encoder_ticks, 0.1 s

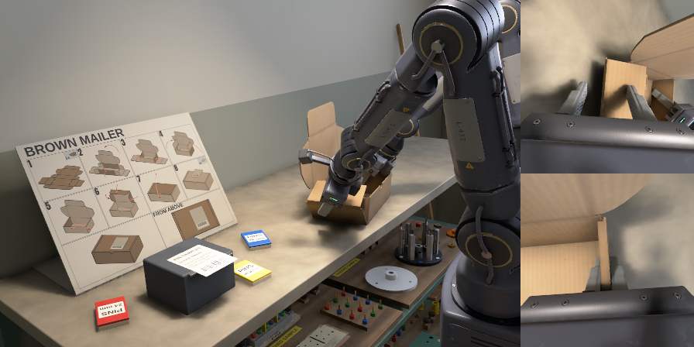R joints -42 26 -38 121 -15 8 10, 493 -149 872, 55 9 -83, 17 -99 0, 9. L joints 0 8 9 131 37 6 -14, 439 105 923, 57 -43 -69, 15 -78 61, 59. Torso joints 421. Base. Camera -99 1005 1297, 61 -74 -28, -78 -62 -5
1567,2342,1614,3420,1879,2133,2159,9,2053,2142,2152,3535,2475,2116,1892,59,421,0,0,2048

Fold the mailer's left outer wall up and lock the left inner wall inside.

1576,2350,1619,3433,1877,2096,2156,8,1865,2170,2015,3537,2428,2053,1979,58,421,0,0,2048
